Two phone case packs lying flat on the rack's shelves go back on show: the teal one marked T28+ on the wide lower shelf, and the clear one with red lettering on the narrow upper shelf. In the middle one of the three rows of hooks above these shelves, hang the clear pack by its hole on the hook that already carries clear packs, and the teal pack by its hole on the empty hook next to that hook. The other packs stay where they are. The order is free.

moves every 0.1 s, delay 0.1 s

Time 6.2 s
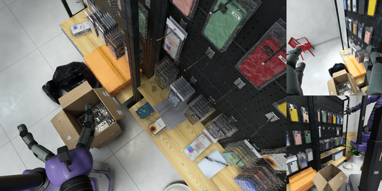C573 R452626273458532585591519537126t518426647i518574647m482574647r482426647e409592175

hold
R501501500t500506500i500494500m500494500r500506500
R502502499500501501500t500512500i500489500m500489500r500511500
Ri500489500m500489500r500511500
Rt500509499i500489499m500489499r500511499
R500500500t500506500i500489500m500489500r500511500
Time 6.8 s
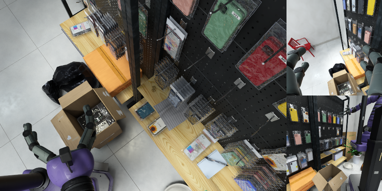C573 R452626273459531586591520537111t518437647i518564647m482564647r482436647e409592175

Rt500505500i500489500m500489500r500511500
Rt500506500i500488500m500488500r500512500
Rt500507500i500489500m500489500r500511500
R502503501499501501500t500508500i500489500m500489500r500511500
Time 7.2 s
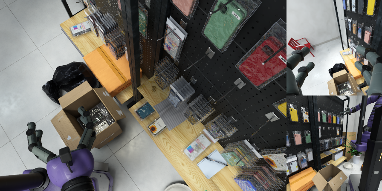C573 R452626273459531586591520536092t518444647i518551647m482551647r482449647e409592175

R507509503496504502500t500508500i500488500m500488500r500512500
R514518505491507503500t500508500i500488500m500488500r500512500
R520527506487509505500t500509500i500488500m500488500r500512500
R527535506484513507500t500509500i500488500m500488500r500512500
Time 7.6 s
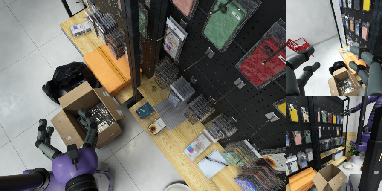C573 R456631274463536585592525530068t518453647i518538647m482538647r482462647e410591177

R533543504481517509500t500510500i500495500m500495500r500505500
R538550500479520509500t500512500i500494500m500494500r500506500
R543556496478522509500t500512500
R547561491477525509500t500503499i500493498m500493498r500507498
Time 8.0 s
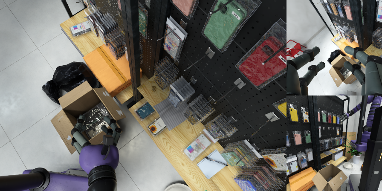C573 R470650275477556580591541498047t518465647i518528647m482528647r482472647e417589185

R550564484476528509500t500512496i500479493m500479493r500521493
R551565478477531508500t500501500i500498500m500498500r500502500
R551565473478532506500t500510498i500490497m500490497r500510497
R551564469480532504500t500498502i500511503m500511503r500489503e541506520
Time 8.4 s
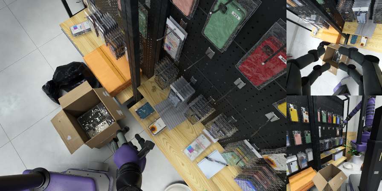C573 R493679268497579562573544448022t518477645i518514643m482514643r482486643e431588196

R549561467484532502500i500508502m500508502r500492502e544509515
R547557466487532500500e546511511
R543554469491531498500e547514508
R539550474496529496500e547518503
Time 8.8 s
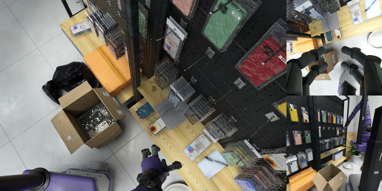C573 R513704255514591539541531414031t518476646i518522646m482522646r482478646e451592204

R535546478500527496500e546520498
R531541483505526496500
R528536489509524495500e543524491
R523532495512522496500e540525488
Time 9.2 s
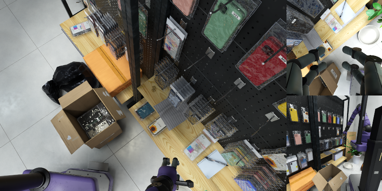C573 R530726244531591526502527404034t518475646i518524647m482524647r482476647e472602203

R518527502516520497500e536526485
R516522504518519497500e532526482
R513516506519517498500e528526481
R510511508519515499500e524524481
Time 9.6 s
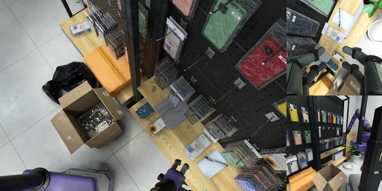C573 R541740243546583533470549418034t518475646i518525647m482525647r482475647e488613197

R507508508519513499500e520522482
R506505508517511500500e517521483
R504502508515509500500e513517485
R503500506513507500500e510514488
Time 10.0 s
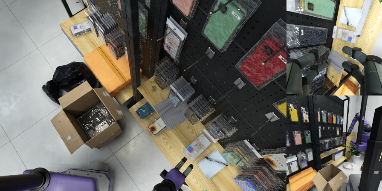C573 R545744247554572544456569443034t518475646i518525647m482525647r482475647e497623189

R503500503510505500500e507510490
R502499502506503500500
R500499502
hold
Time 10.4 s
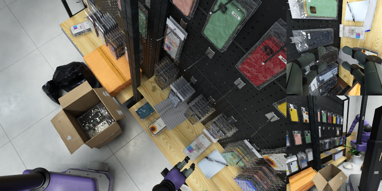C573 R546744249558564550451576458034t518475646i518525647m482525647r482475647e501627185

R500500500500500500500
hold
hold
R500501500
R500505500e500506500
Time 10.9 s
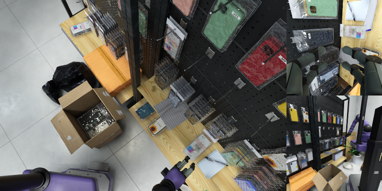C573 R546744249558564550451577458034t518475646i518525647m482525647r482475647e501628185

R500510500e499511500
R499514500e499515500
R499518499e500518500
R500523499e502523500
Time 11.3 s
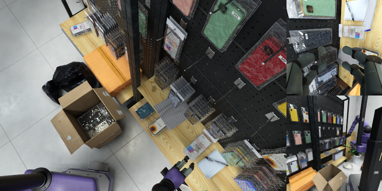C573 R546747249558564550451577458034t518475646i518525647m482525647r482475647e501632185

R500525500e503525500
R500523501e502523500
R500520500e500521500
R500519500e499520500
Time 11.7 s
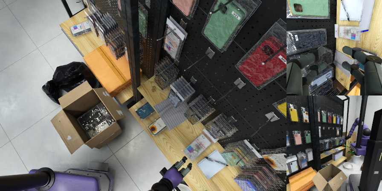C573 R546758249558564550451577458034t518475646i518525647m482525647r482475647e502643185

R500521500e500521500
R500522500e501522500
R500520500e500520500
R500519500e500520500
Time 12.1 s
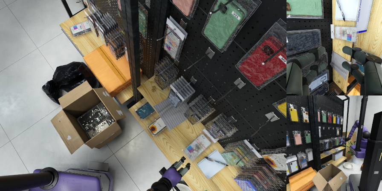C573 R546768249558564550451577458034t518475646i518525647m482525647r482475647e502652185

R499519500e500519500
R500518500e500519500
R500518500e499518500
R500519500e499520500
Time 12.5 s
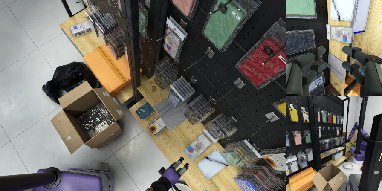C573 R546777249558564550451577458034t518475646i518525647m482525647r482475647e502661185

R499520500e500521500
R500520500e500520500
R500520500e500520500
R500520500e500520500
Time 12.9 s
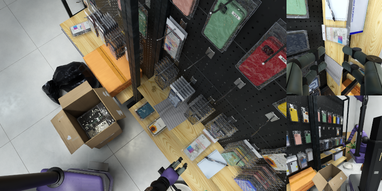C573 R546786249558564550451577458034t518475646i518525647m482525647r482475647e502670185

R500520500e500520500
R500519500e499520500
R500519500e499520500
R500520499e500520500
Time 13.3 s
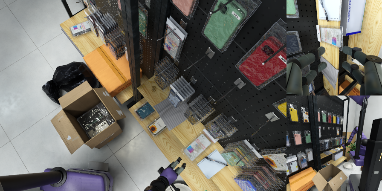C573 R546794249558564550451577458034t518475646i518525647m482525647r482475647e502679185

R500518500e499518500
R499513500e496514500
R499508500e497509500
R500504500e499504500
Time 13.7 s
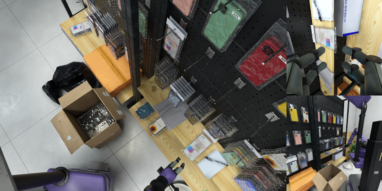C573 R546803249558564550451577458034t518475646i518525647m482525647r482475647e501687185

hold
hold
hold
R502503500502500498500
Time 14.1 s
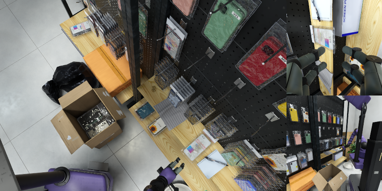C573 R546804249558564550451577458034t518475646i518525647m482525647r482475647e501688185

R503506501504500495500
R505509502507500492500
R506512503509500489500
R507514503511501487500
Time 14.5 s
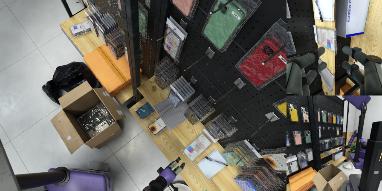C573 R548806250562557553457582463034t518475646i518525647m482525647r482475647e505695182

R507515504512500486500
R508516503512500486500
R508516503512500486500e513557492
R509516504512500486500e510556497
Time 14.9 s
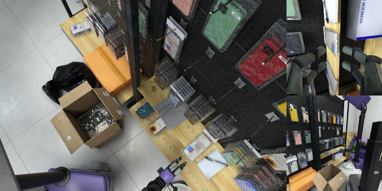C573 R552813252573530562477595480034t518475647i518525647m482525647r482475647e513717175

R510516505512500486500
R512514508511501488500
R514512510509501490500
R515506512505500494500
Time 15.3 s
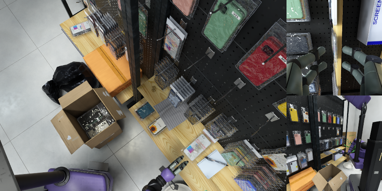C573 R557818255577505564496600497034t518475646i518525647m482525647r482475647e516741174

R516502512t500503500i500497500m500497500r500503500
R514500512t500505500i500495500m500495500r500505500
R511501510500500500500
R507500506t500505500i500495500m500495500r500505500
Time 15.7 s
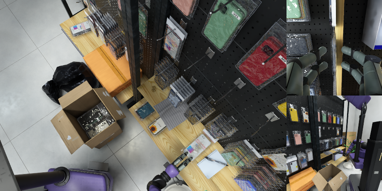C573 R564819260576500564500600500028t518478646i518522647m482522647r482478647e517747178

Rt500505500i500495500m500495500r500505500
Rt500505500i500495500m500495500r500505500
Rt500505500i500495500m500495500r500505500
Rt500505500i500495500m500495500r500505500
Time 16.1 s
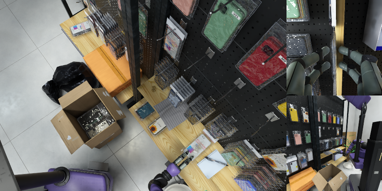C573 R565819261576500564500600500018t518483646i518517647m482517647r482483647e517747179

Rt500505500i500495500m500495500r500505500
Rt500505500i500495500m500495500r500505500
Rt500499500i500495500m500495500r500501500
Rt500506498i500492497m500492497r500509497
Rt500517491i500476487m500477487r500524487
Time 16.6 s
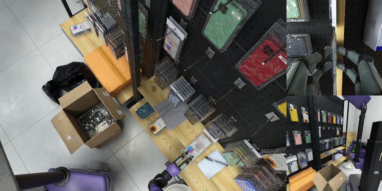C573 R565819261577500564500600500009t518487647i518511647m482511647r482487647e517747179

Rt500528484i500465476m500465476r500538475
Rt500530482i500462473m500462473r500540472
Rt500529483
Rt500528483r500539474
R497496499
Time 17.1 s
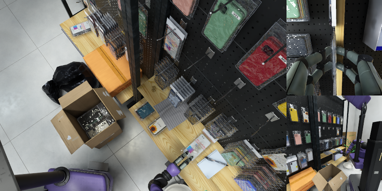C573 R565819261577500564500600500004t518489646i518510646m482509646r482489646e517747179

R493489496501500499500
R484485495502500497500
R470488496504500496500e499503495
R458493497505500495500e499512498
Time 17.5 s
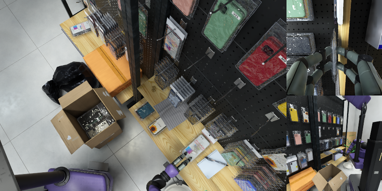C573 R561816260577498564502600501004t518489646i518510646m482509646r482489646e517746177

R450496498505499495500e498520499
R447497500506499495500e497527502
R447496502506500494500e496531502
R447492506506500493500e492539497
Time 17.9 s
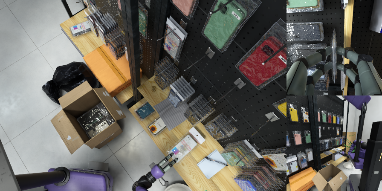C573 R540813259576488564509599509004t518490646i518510646m482509646r482489646e516753176

R449487510507499492500e488543491
R455480515509499491500e488540497
R461473520509499490500e492531510
R467468525509499490500e492528512
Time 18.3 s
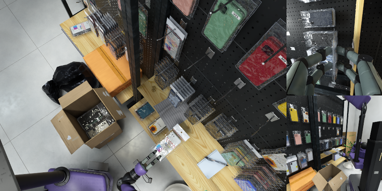C573 R518807263573473562520596519004t518490646i518510646m482509646r482489646e512770175

R473464528509499489500e494522516
R477462530509499489500
R481462531508499489500
R484461531508500490500
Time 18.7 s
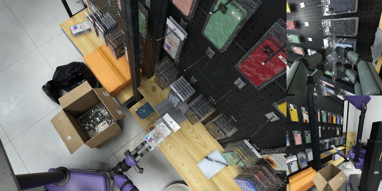C573 R505791275567454558534589532004t518490646i518510646m482509646r482489646e509779183

R485460532508500490500
R487460532507499490500
R489459532507499491500e502489536
R490459533507500492500
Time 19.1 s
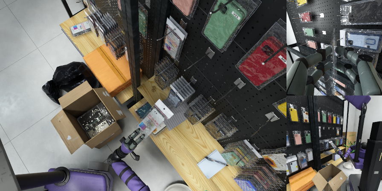C573 R498772289559438552547578541004t518490646i518510646m482509646r482489646e510779198

R491459534506501492500
R492459533506501492500
R493459533506501493500
R493459534506501493500
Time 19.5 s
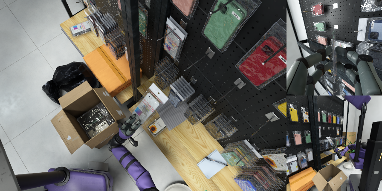C573 R494754304551426544556567548004t518490646i518510646m482509646r482489646e510774214

R493459534505501493500
R494459533505501494500
R493458532505501494500
R493458532504501494500
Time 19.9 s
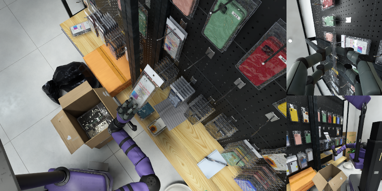C573 R491735319544417536564556553004t518490646i518510646m482509646r482489646e508766229

R493457532504502494500
R498461531503502495500
R507468528502501497500
R513477523
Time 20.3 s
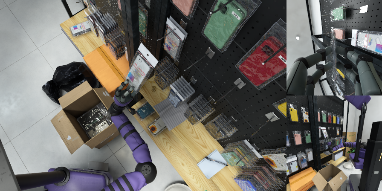C573 R489716333537412529570547554004t518490646i518510646m482509646r482489646e503756242

R514485516
R511493509500500500500
hold
hold
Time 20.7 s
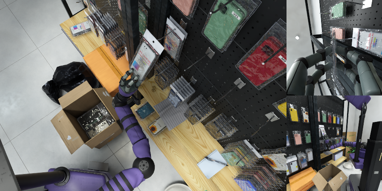C573 R494709340536411527571545555004t518490646i518510646m482509646r482489646e501752247

hold
hold
R503502502
R506503504
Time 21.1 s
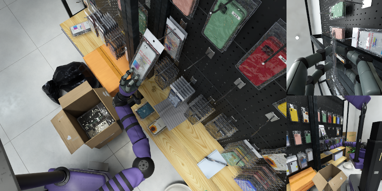C573 R494709341536411528570545555004t518490646i518510646m482509646r482489646e501752247

R507504504
R506504504
R504504504
R502504503
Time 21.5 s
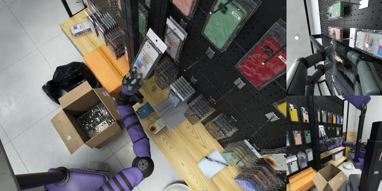C573 R497711342536411528571545554004t518490646i518510646m482509646r482489646e500753247

R501503502
R501503502
R501502502
R502502502
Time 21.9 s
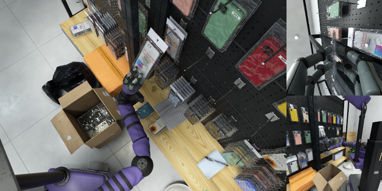C573 R498712344536411528571545555004t518490646i518510646m482509646r482489646e500754248

R503502503
R504502503
hold
R501500500
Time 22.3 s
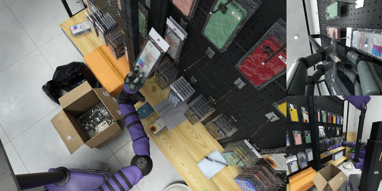C573 R499713345536411528571545554004t518490646i518510646m482509646r482489646e499754249

hold
hold
R501500501
R502500502
R503501503
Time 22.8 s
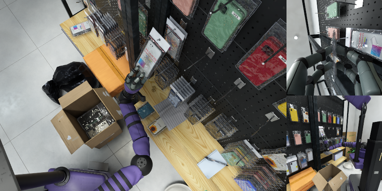C573 R500714345536411528571545554004t518490646i518510646m482509646r482489646e499754249

R505502504
R508502506
R510500508
R510499508
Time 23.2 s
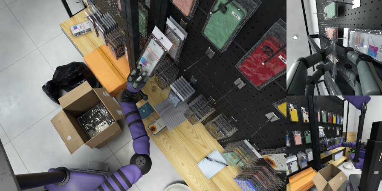C573 R503715347536411528571545554004t518490646i518510646m482509646r482489646e498754250

R509499506
R506500504
Rt500522488i500470482m500471483r500531482
Rt500508497i500489496m500489496r500511496
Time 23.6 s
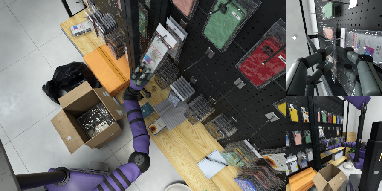C573 R506715350536411527571545555004t518490646i518510646m482509646r482489646e496754252

R500499500t500499500i500501500m500501500r500499500
Rt500499500
Rt500498499i500501499m500501499r500499499
R500500500t500498499i500501499m500501499r500499499
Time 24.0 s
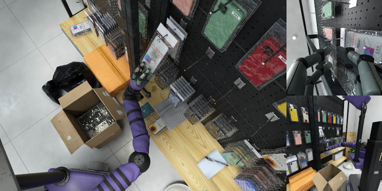C573 R506714350536411528571545554009t518487646i518512646m482512646r482487646e496754252

Rt500495500i500506500m500506500r500495500
Rt500488500i500514500m500514500r500488500
Rt500490501i500512501m500513501
Rm500508500
hold
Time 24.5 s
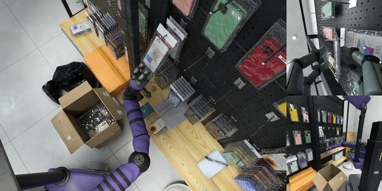C573 R506715350536411528571545554029t518477646i518522646m482522646r482478646e496754252

hold
hold
Rm500500501
hold
